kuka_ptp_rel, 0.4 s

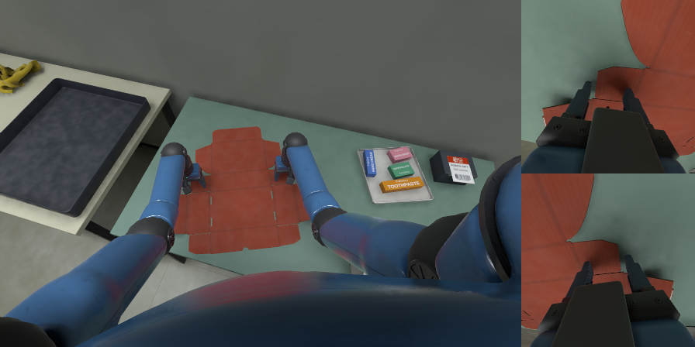R joints 1 18 64 4 -81 4, 537 -208 20, 1 7 -100, -10 -99 -7, 60. L joints -6 28 49 4 -76 -1, 575 148 20, -1 -6 -100, -11 -99 6, 59. Torso joints 775. Base. Head -12 61. Camera 94 -14 903, 47 -10 -88, -21 -98 0

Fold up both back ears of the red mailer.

R: PTP_REL {A1 -0.08, A2 0.98, A3 -2.55, A4 0.02, A5 1.56, A6 -0.03}
R: GRIP(60.2)
L: PTP_REL {A1 -0.10, A2 1.39, A3 -3.67, A4 0.04, A5 2.27, A6 -0.06}
